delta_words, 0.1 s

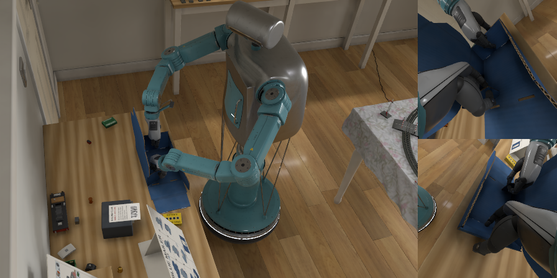R -139 1412 1365, -1 95 33, 6 33 -94, 34, tips 15 8 125, 16 72 125, 6 44 71. L -120 1422 1177, -11 99 -4, 63 4 -78, 0, tips 19 -36 106, 19 -50 107, 6 -45 61. Base. Camera 1453, 5 71 70, 100 -7 0

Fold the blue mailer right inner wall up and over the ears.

R down 2 away 1 tipaway 0 close 5t500504499i500494499m500500500 L down 1 tipaway 0 open 1t501484490i503512491m500501501 B500500500
